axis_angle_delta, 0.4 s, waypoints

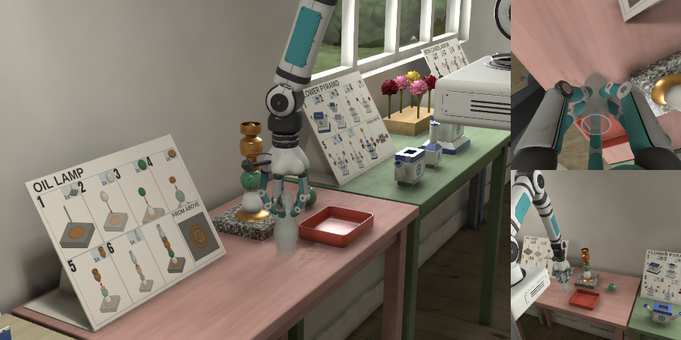R 532 89 105, -1 0 -100, 15 -99 0, 30, tips 0 -22 146, 21 -7 146, 14 19 146, -14 18 146, -21 -7 146. Camera -245 1483 687, 50 -81 -29, -85 -52 -1

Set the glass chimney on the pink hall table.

position: 0.0 0.0 -0.2; rotation: 0.21 -0.63 0.75 0.2; gripper: 1.7; thumb: 0.0 -0.1 0.0; index: 0.0 0.0 0.0; middle: 0.0 0.0 0.0; ring: 0.0 0.0 0.0; little: 0.0 0.0 0.0
